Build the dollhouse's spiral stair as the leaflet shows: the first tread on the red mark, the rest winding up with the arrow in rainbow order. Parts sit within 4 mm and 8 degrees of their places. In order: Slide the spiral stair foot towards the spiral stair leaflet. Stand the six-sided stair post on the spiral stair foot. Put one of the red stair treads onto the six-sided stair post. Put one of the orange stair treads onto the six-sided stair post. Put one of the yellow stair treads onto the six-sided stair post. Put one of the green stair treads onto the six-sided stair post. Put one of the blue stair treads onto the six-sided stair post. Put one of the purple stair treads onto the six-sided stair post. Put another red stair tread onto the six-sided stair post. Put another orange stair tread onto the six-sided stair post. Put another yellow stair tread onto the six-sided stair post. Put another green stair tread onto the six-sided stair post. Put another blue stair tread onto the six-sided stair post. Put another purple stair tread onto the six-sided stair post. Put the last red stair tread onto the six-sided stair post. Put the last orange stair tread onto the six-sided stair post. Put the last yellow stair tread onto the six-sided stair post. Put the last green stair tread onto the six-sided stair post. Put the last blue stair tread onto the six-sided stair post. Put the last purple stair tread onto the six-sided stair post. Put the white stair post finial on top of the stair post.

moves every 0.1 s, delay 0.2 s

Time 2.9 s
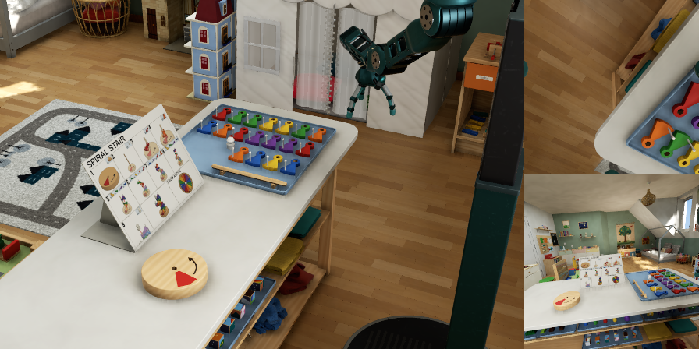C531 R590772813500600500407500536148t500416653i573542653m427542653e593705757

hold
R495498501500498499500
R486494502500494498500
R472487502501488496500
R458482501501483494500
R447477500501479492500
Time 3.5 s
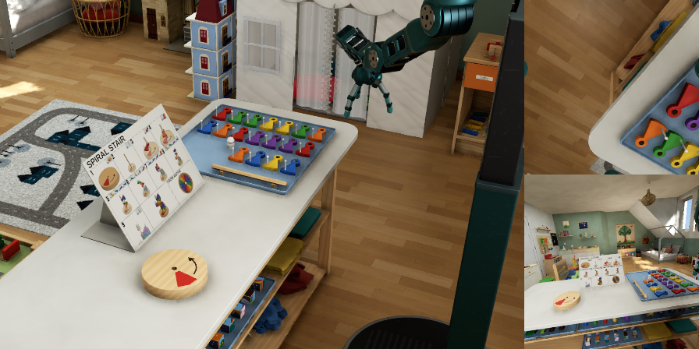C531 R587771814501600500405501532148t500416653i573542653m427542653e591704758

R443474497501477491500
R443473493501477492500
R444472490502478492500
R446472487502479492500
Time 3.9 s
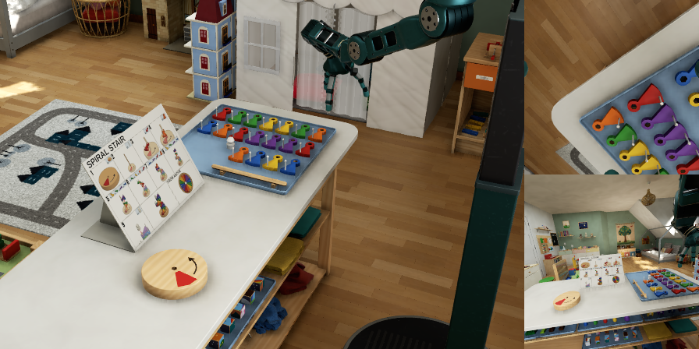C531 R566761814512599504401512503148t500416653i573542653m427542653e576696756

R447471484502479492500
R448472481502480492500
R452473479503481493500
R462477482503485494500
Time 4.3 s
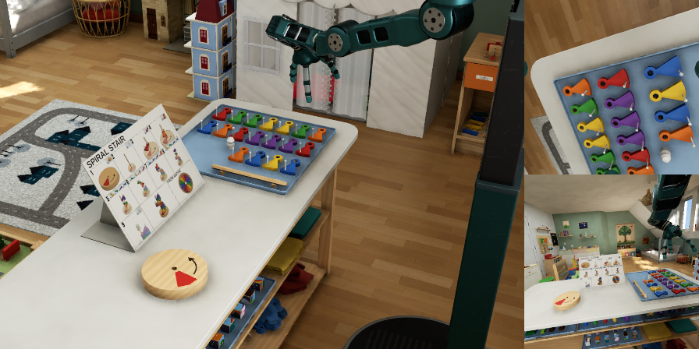C531 R539747807523596514409526468148t500416653i573542653m427542653e559687750

R474485487502490496500
R486491494501494498500
R496497498
hold
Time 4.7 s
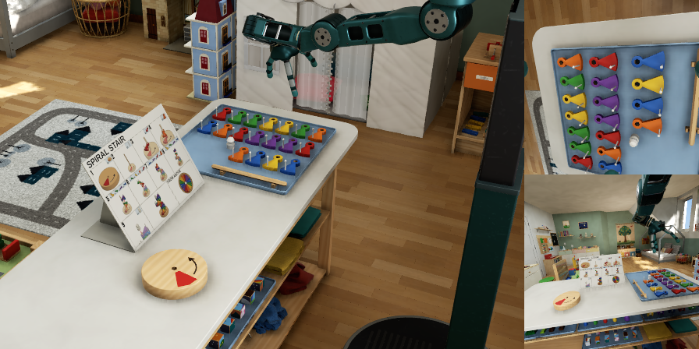C531 R525739801527594522420535452148t500416653i573542653m427542653e548680742

hold
R499501499499500500500
R493504493499497500500
R486509485498494500500
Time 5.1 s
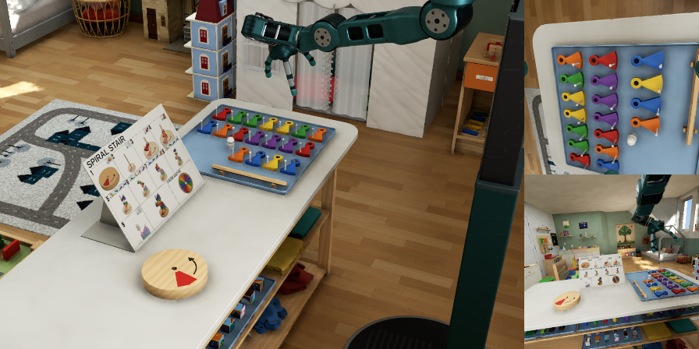C531 R524738800527594522420535451148t500416653i573542653m427542653e548680741

R477517471496488500500
R468522460494484500500
R466527451493481500500
R466527447493480500500
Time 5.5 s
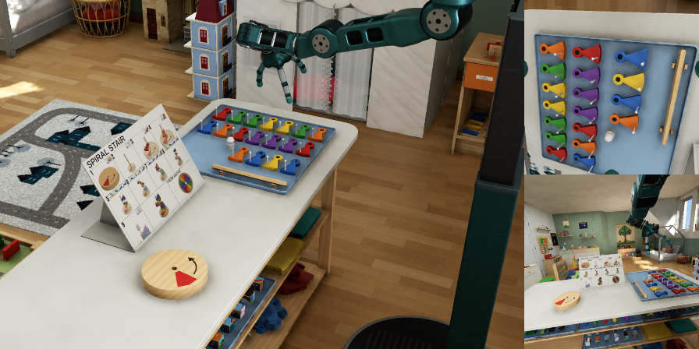C531 R517744791524595521428532439148t500416653i573542653m427542653e546682737

R470529444493480499500
R473528443493480499500
R477528442493479499500
R480527440493479499500
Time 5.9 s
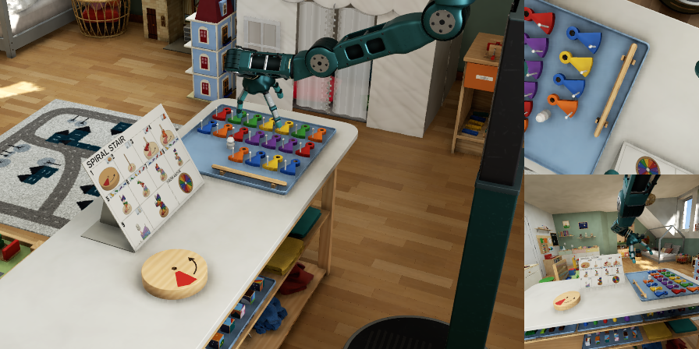C531 R502756767520596518450526417148t500416653i573542653m427542653e543690723

R484527438493479498500
R487527438493479498500
R492527437493478498500
R496526436494478498500
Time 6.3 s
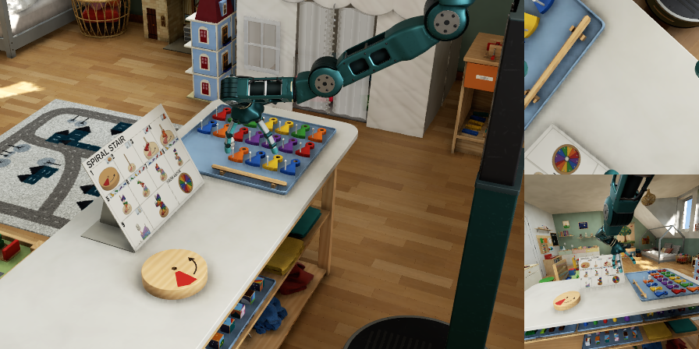C531 R494768741518597514480518404148t500416653i573542653m427542653e543698708

R501526436494478498500
R504525437494478498500
R509526437494478497500
R513525437494478497500
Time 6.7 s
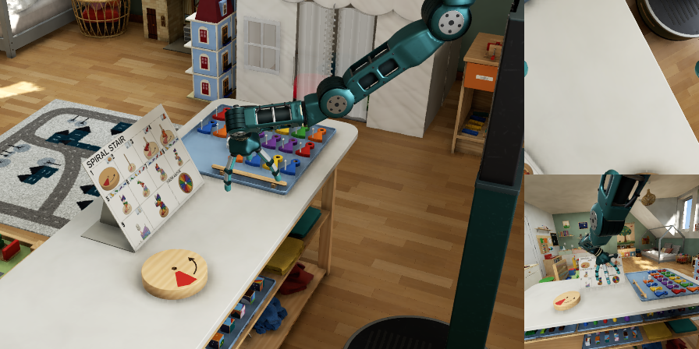C531 R494780713518598511514509401148t500416653i573542653m427542653e548706693

R517524440494478497500
R519522447495479497500
R516516461496484498500
R511510475497490499500
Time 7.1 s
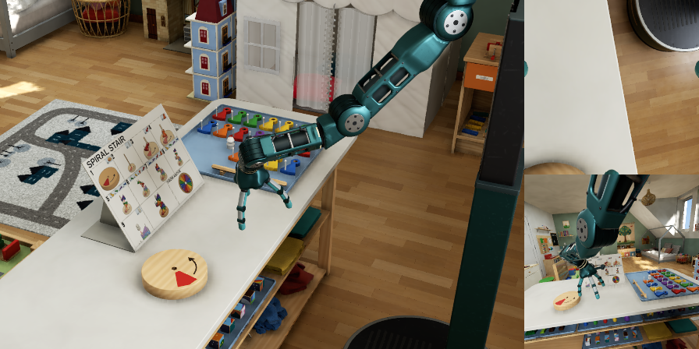C531 R500790686519598510546500411148t500416653i573542653m427542653e557713681

R505505489498496499500
R501502497
hold
hold
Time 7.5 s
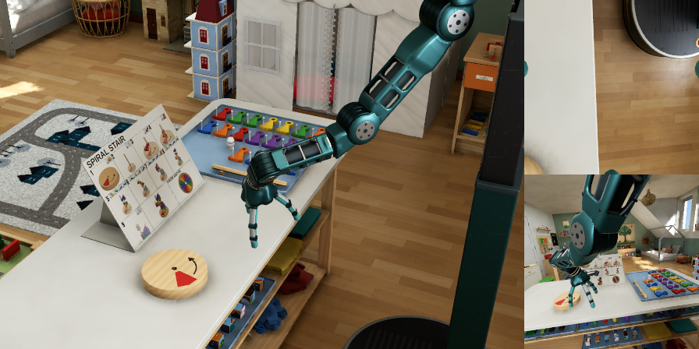C531 R504794676520598510557496418148t500416653i573542653m427542653e562716677

hold
B507500503
B518500507
B531500513
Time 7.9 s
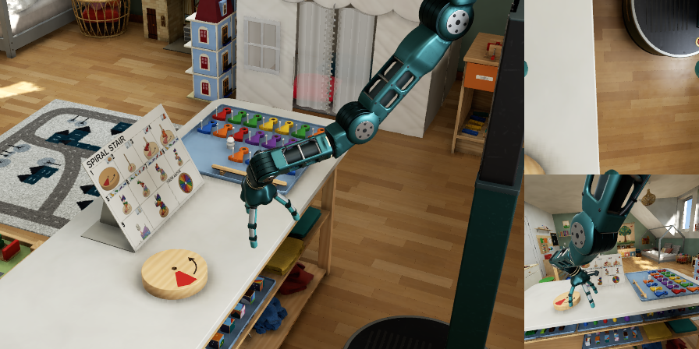C531 R504794676520598509557496418148t500416653i573542653m427542653e561716677

B542501518
B551501522
B558501523
B562501525
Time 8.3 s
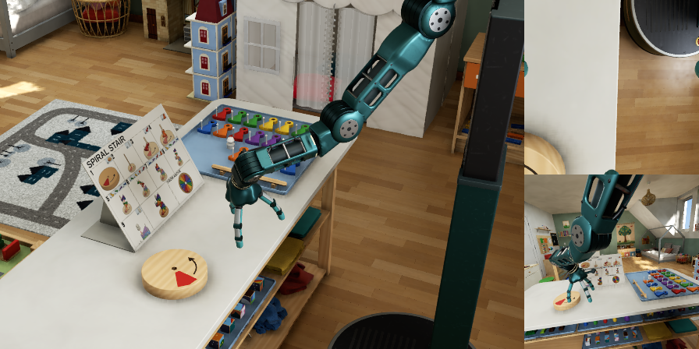C531 R494794676519598510560496420148t500416653i573542653m427542653e550716679

B563502526
B562502526
B558501523
B551501519
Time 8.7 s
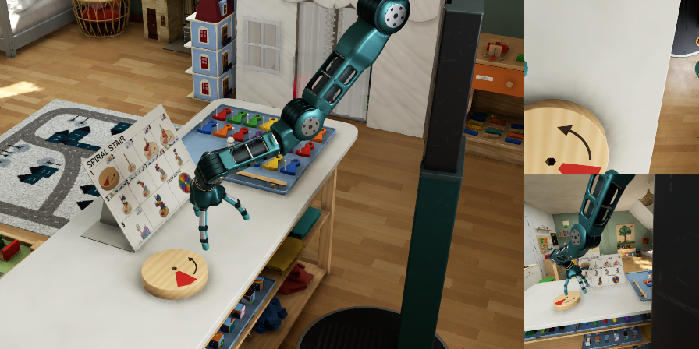C531 R469794674519598511566496425148t500416653i573542653m427542653e526716681

B541501517
B530501513
B518500507
hold
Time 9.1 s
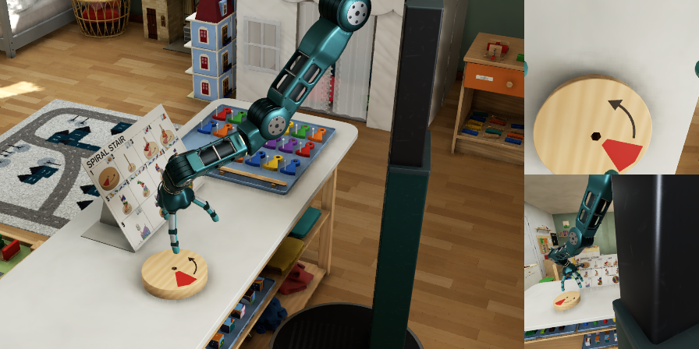C531 R447795671519597512571495430148t500416653i573542653m427542653e506716682

hold
R507503493499494500500 B500500500
R513509483498487500500
R522516471497476501500
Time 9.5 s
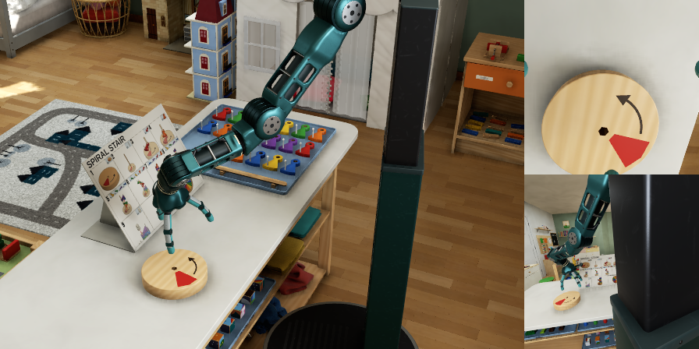C531 R445794670518598513572496431148t500416653i573542653m427542653e501716682

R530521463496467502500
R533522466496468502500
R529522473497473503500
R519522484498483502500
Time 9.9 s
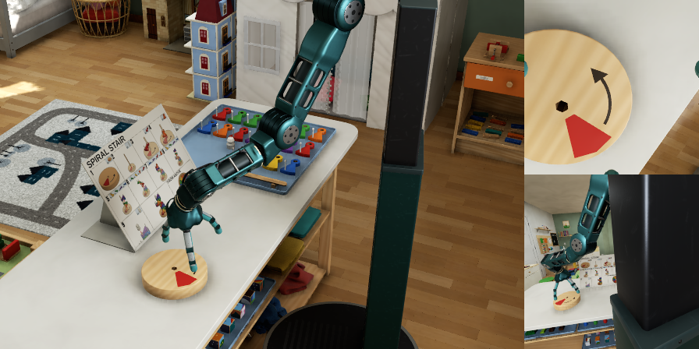C531 R456802657511598514593494464148t500416653i573542653m427542653e513723682

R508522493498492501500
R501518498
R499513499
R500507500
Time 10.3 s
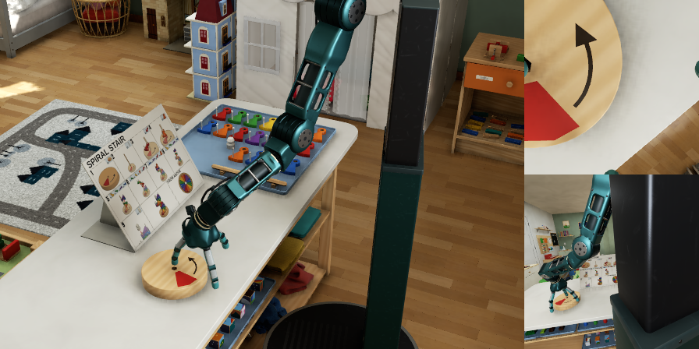C531 R463811651506599514599496485148t500416653i573542653m427542653e520726682

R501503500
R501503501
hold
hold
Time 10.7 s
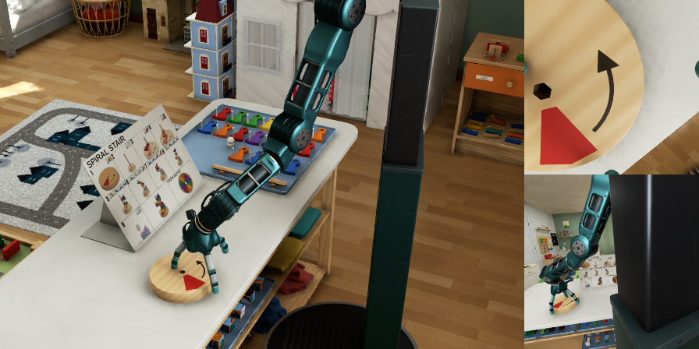C531 R463813651505599513599497485148t500415652i573542653m427542653e519725681

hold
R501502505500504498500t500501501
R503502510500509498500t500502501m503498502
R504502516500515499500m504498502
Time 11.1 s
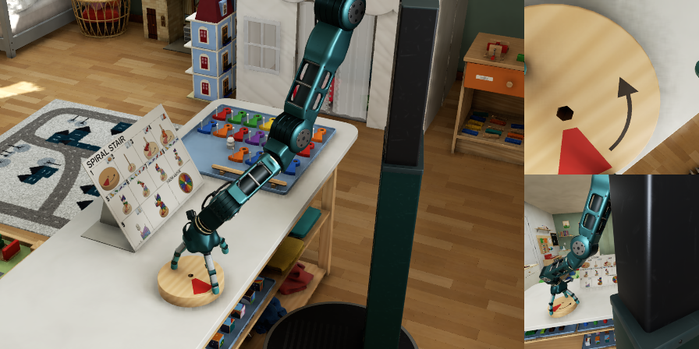C531 R463814651504599513599498485148t500415652i573542653m425544651e519725681

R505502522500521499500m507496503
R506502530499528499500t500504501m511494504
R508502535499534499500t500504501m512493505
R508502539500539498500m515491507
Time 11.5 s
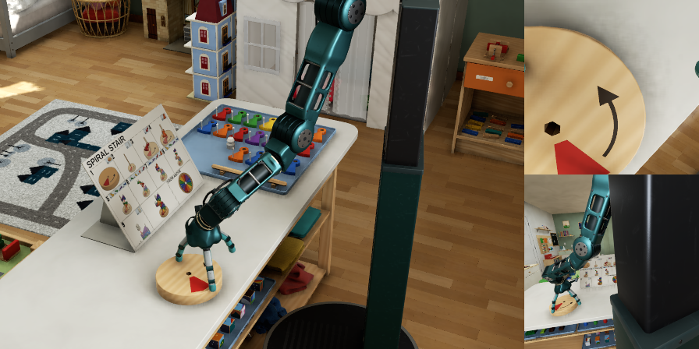C531 R464814656507599510593498462148t500414652i573542653m418547648e520727683

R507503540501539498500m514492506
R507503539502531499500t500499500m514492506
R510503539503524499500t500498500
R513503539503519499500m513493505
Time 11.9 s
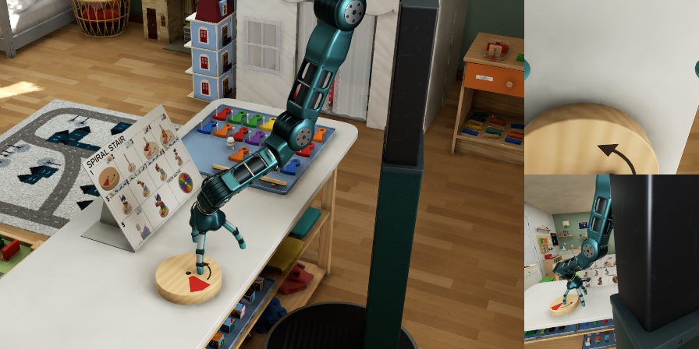C531 R467813670510599502565495424148t500418653i573542653m424544651e521729690

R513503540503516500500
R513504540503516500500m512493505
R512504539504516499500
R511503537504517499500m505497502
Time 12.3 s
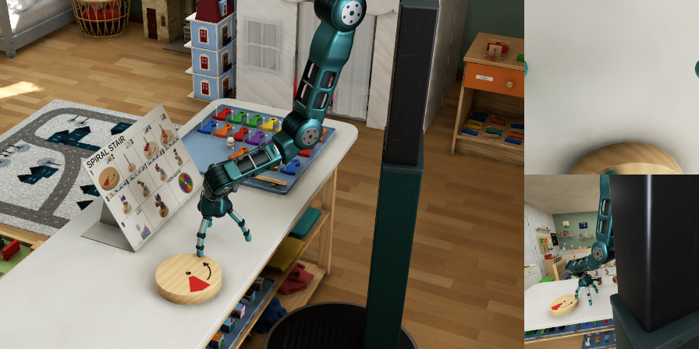C531 R471813687508600498538495407148t500416653i573542653m427542652e528732699

R508500536502517500500m494503498
R508500536501517501500m491505497
R507500536502517501500m492504497
R505501535502516501500
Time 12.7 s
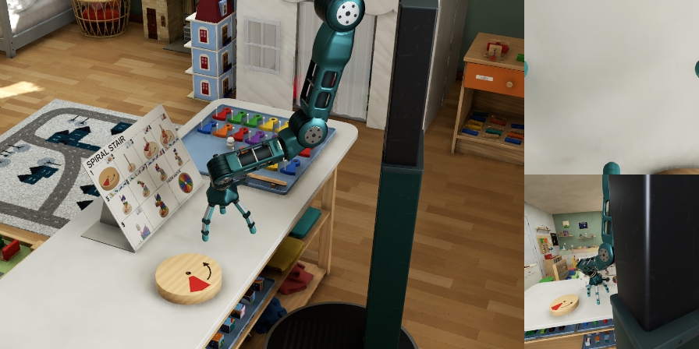C531 R475815704508600498513497401147t500416653i573542653m433539655e532734704

R504501533501514501500
R503500527501512500500
R502500521501510500500
R501500515501507501500
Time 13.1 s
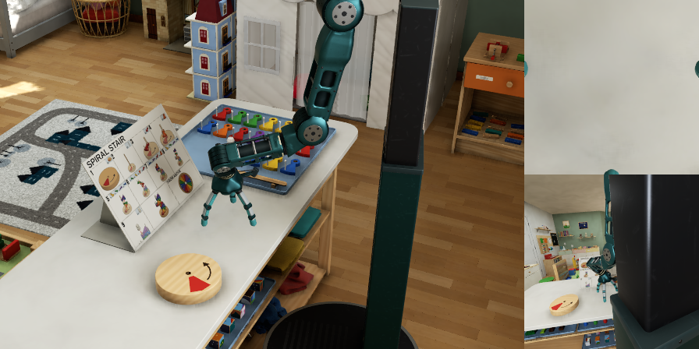C531 R477815719506600498490499401148t500416653i573542653m427542653e534734708

R501500510501504501500
R501500505501502500500
hold
hold
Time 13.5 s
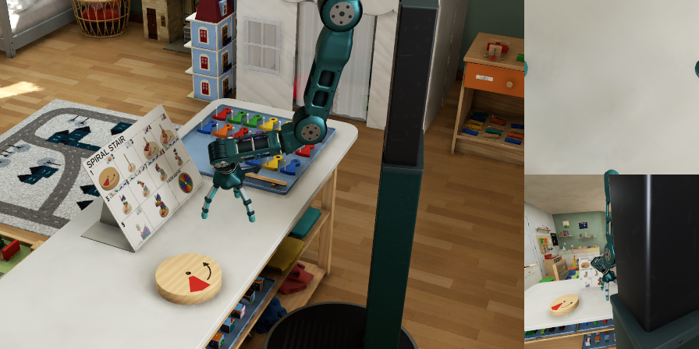C531 R478815725505600498481499402148t500416653i573542653m427542653e534734709

hold
R500496500
R500492500
R501486501
R504481503500501500500
